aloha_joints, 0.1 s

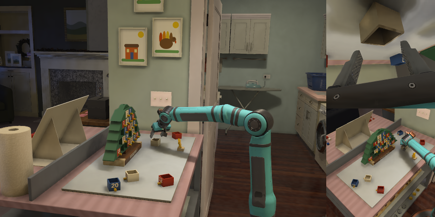R joints 17 0 98 -24 46 38, 741 -280 77, 48 -46 -75, 69 73 -1, 65. Base. Camera 71 1576 638, 31 -93 -19, -95 -32 2
[0.300, 0.005, 1.713, -0.427, 0.798, 0.658, 0.59, 0.000, 0.000, 0.000]

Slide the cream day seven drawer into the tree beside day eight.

[0.391, -0.015, 1.738, -0.047, 0.684, 0.071, 0.59, 0.000, 0.000, 0.000]
